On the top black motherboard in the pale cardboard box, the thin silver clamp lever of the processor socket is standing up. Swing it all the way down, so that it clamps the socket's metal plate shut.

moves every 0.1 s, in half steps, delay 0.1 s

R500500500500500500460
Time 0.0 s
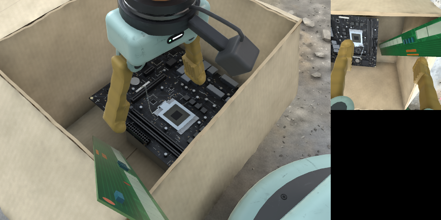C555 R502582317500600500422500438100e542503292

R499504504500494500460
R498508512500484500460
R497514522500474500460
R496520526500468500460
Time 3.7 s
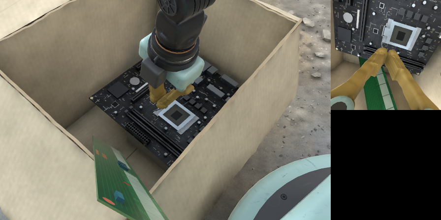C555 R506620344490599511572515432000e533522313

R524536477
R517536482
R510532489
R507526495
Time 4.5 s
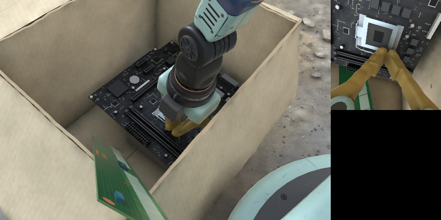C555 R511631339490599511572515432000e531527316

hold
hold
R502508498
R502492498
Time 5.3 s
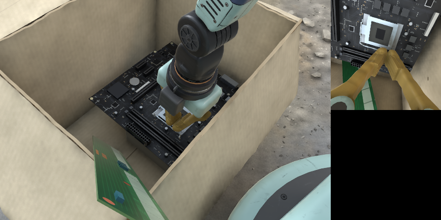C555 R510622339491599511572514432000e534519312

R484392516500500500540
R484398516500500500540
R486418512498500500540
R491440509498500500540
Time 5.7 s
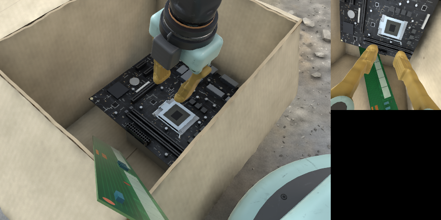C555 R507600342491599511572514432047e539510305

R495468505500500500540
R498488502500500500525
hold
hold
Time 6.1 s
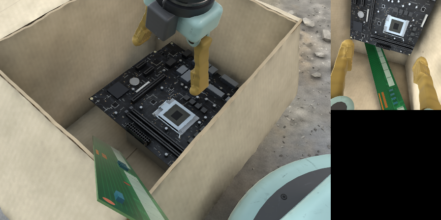C555 R506594343491599510572514432100e540509304

hold
hold
hold
hold
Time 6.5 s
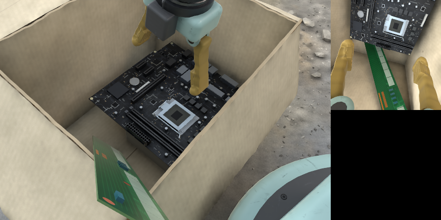C555 R506594343491599510572514432100e540509305

hold
hold
hold
hold
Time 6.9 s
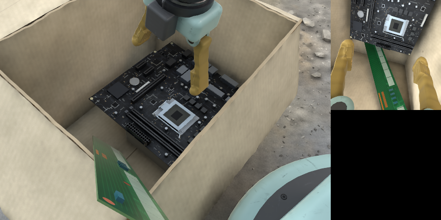C555 R506594343491599510572514432100e540509305

done
